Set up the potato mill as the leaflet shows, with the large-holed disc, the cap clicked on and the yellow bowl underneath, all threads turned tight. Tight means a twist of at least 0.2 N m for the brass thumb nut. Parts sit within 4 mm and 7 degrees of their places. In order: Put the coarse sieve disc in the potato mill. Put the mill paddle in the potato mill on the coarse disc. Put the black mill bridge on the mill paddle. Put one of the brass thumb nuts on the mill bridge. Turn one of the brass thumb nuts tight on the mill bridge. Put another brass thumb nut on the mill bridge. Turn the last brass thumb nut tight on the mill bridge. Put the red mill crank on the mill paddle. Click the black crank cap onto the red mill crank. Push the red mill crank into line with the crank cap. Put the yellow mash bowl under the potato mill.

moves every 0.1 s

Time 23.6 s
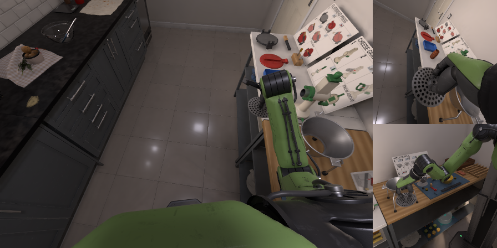C559 R580625358506600500566496575013t515530624i523557625m506558625r490543555e581617282

B500500559
B500500553
B500500548
B500500541
R500500499 B500500536
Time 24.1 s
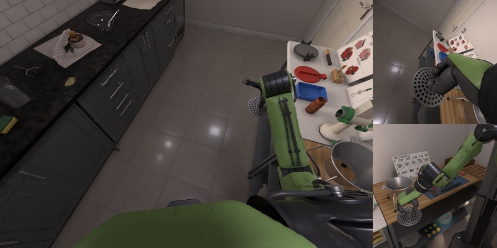C559 R580625358506600500566496575013t515530624i523557625m506558625r490543555e581617281

B500500530
R500499499 B500500524
B500500517
R501499499 B500500511
hold
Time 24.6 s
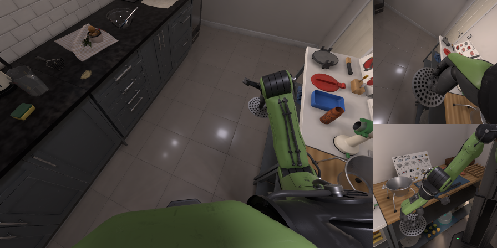C559 R581625357506600500566496575013t515529624i523557625m506558625r490543555e582617280

R500500500500500500500 B508500501
B521500499
B536500499
Rt501519494i499492497 B547500499
R499502505 B557500499
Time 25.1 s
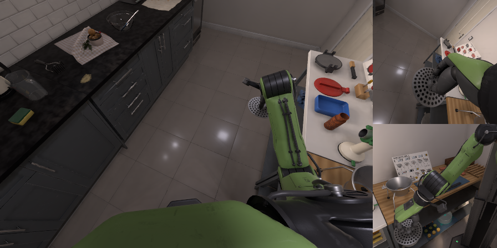C558 R581625358506600500566495575013t515530624i523557625m506558625r490543555e582617281

B562500499
B563500499
B560500499
B553500499
B542500499
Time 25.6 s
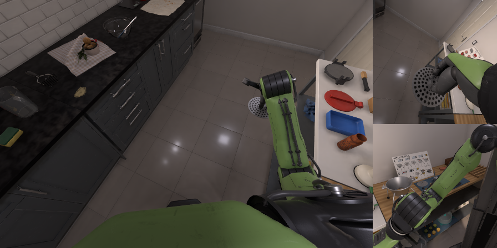C559 R581625357506600500566496575013t515530624i524557625m506558625r490543555e582617279

B529500500
B514500500
B504500496
B499500488
B499500477
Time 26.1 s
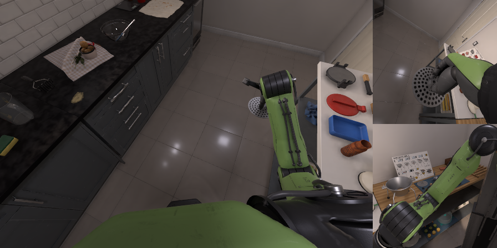C559 R581625357506600500566496575013t515530624i524557625m506558625r490543555e583617279

B499500466
R501500501 B500500456
B500500447
B500500438
R500499498500500500500 B500500432
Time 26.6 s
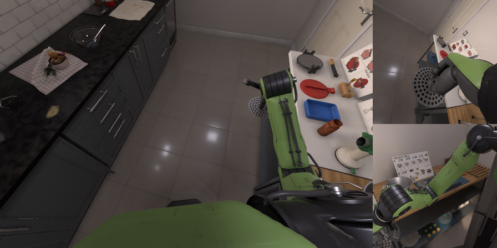C559 R581625357507600500567496575013t515530624i524557625m506558625r490543555e584617277

B500500426
B500500421
B500500418
B500500417
B500500416
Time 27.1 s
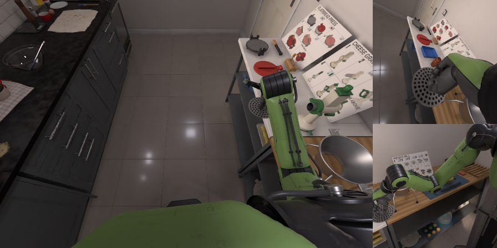C559 R581625357507600500567496575013t515530624i524557625m506558625r490543555e582617279

R500499499 B500500417
B500500419
B500500423
B500500428
B500500435
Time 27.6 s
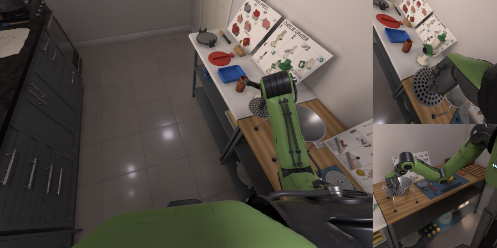C559 R581625357507600500567496574013t515530624i524557625m506558625r490543555e582617279

Rt500519494m500488493 B500500443
R499499500 B500500452
B500500461
R499499501 B500500471
B500500482
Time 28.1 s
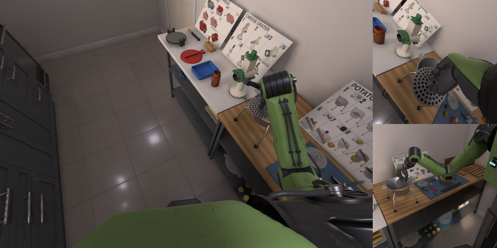C559 R581625357507600500567496575013t515529624i524556625m507558624r490543555e582617280

B500500492
R499500500
hold
hold
R499499500
hold
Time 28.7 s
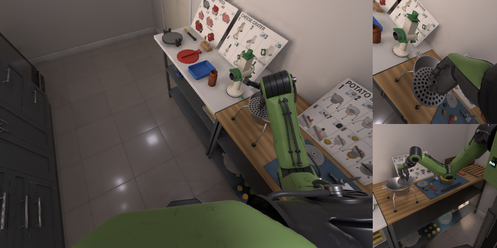C559 R581625357506600500566496575013t515529624i524556625m507558624r490543555e582617280

hold
hold
R505503504500501500500
R512507509500503500500
R519510513500504499500t502520494i499493497
R523513516500504499500
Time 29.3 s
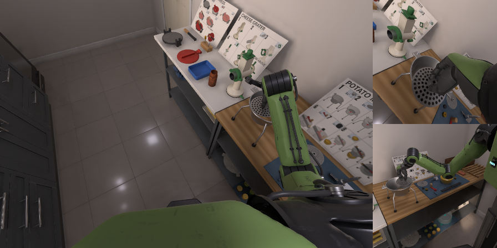C559 R586628361507600499569496572013t515529624i524556625m507558624r490543555e583616280

R527517519500505500500
R530520522500506500500
R531523522501506501500
R529526520501506502500
R521529513501505502500
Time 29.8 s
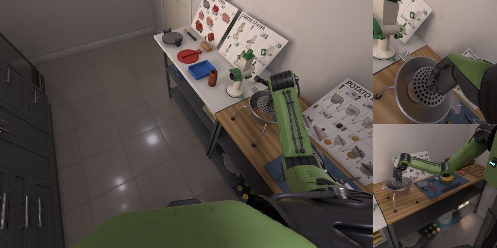C559 R601640372505600498577497564013t515529624i524556625m507558624r490543555e584613285

R512529507501503502500
R504529502501500501500
R501526500501497500500
R500521499500496500500
R500516499500497500500
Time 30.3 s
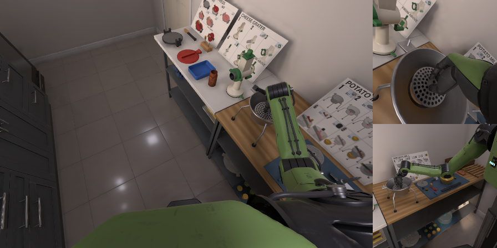C559 R603654373503600499575498566013t515529624i524556625m507558624r490543555e583615283

R499508500
hold
hold
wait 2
R500500500t502520493i498494498
R501502500500502501500
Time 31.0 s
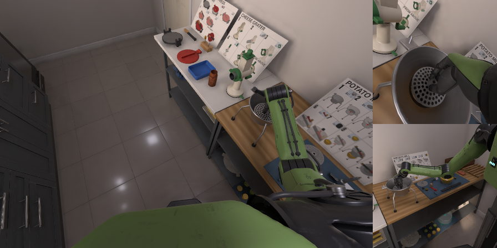C559 R603655373503600499575498567013t515529624i524556625m507558624r490543555e583615283

R501504500499504502500
R500505500499504502500
R500505500
R500506499
R500505499500499500500
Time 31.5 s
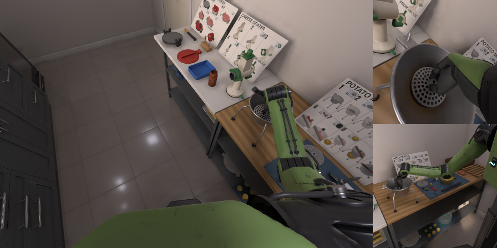C559 R603658373501600498577501563013t516529624i524557625m507558624r490543555e582615284

R500505499
R500505500500499500500
R499506500500499500500
R499506500500499500500
R500505500500499500500
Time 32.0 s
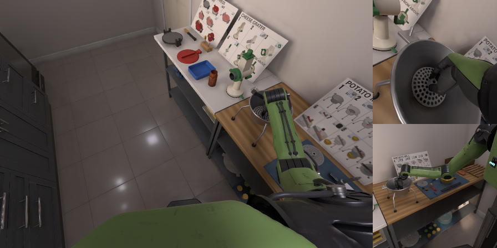C559 R603661373500600498576501565013t516529624i524557625m507558624r490543555e581616283

R500504500500499500500
R500503500500499500500
R499502500
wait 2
R500500500
hold
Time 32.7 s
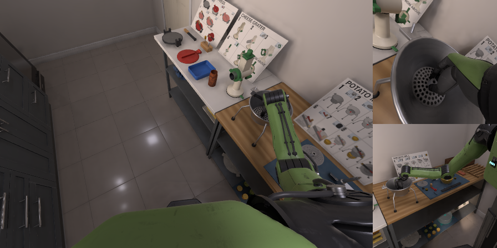C559 R603663373500600498575501566014t516529624i524557625m506558624r490543555e581616283

Rt501515496i499495498m499491496
Rt500505499i500498500m500497499
Rt500499500i500501500m500501500
Rt500498500i500502500m500502500
Rt500497500i500504500m500503500
Rt500496500i500504500m500504500
Rt500489500i500515500m500513500r500498505
Rt500492500m500512501r500499505
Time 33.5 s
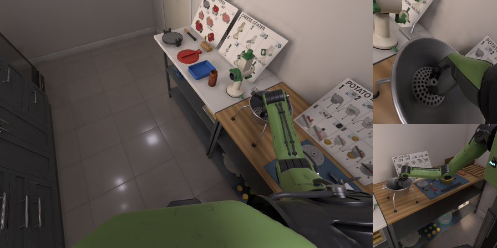C559 R603663373500600498576501566027t516523624i524564626m507565624r490542556e581616283

Rt499496500m500509501r500500506
Rt499501500r500499506
Rm500502500
Rr500499503
hold
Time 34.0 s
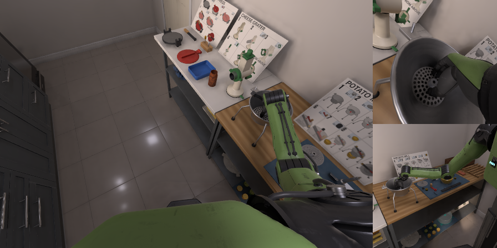C559 R603663373500600498575501566040t515519624i524574625m507574625r490541565e581616283

Rr500500501
R500498500
R500491500500501500500
R500482500500503500500
R500476500500504500500
R499473500500505500500
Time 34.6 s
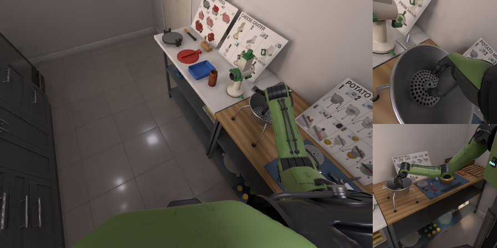C559 R603657373501600498578501563040t515519624i524574625m507575625r490540566e582615284

R499472500500505500500
R500472500500505500500
R502477498503505500500
R504481495506506499500
R509484490509507498500
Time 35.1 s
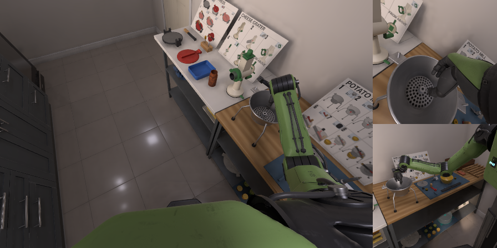C559 R604643372501600504584497554040t515519624i524574625m507575625r490540566e585613284

R515483485511509497500
R520484481511510496500
R522485479509509496500
R520489482507508496500
R516492486506506497500
